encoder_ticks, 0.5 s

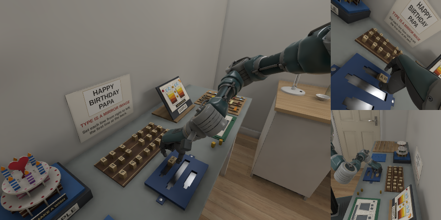R joints 47 53 -85 125 14 -84 96, 437 -147 847, 2 -1 -100, 96 -29 2, 24, tips 15 19 124, 15 72 125, 7 44 69, -10 40 62, -22 40 56. Torso joints 750. Base. Camera 344 265 1284, 24 -84 -49, -96 -28 1
2586,2648,1084,3468,2203,1093,3136,24,15,19,124,15,72,125,7,44,69,-10,40,62,-22,40,56,750,0,0,2048

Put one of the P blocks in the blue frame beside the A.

2664,2563,1145,3324,2316,1095,3070,22,16,21,124,15,72,125,6,44,74,-10,40,65,-21,39,59,750,0,0,2048
